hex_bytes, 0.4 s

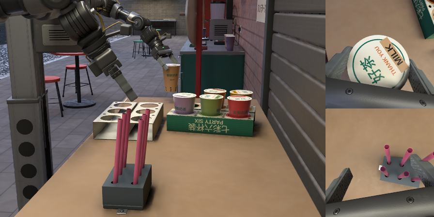R -90 198 997, 52 84 17, 26 3 -97, 104. L 46 278 2012, 56 73 -39, -58 1 -81, 93. Base. Camera 469, 0 24 97, 100 0 0

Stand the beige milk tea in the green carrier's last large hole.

8008008008008008000DFAEBAE29967457F58BB318800800800
